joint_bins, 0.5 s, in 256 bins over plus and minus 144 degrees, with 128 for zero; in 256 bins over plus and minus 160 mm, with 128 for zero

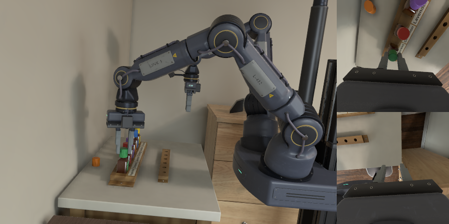R joints -37 6 -43 115 -19 61 4, 359 -283 173, 0 0 -100, 0 -100 0, 40. L joints -6 47 3 74 -25 64 -53, 570 158 94, 0 0 -100, -96 -29 0, 25. Torso joints 497. Base. Camera 434 1077 383, 1 -99 -17, -100 -2 8

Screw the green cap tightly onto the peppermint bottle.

128 128 128 128 128 128 128 93 135 129 140 128 119 131 76 45 128 128 128 128
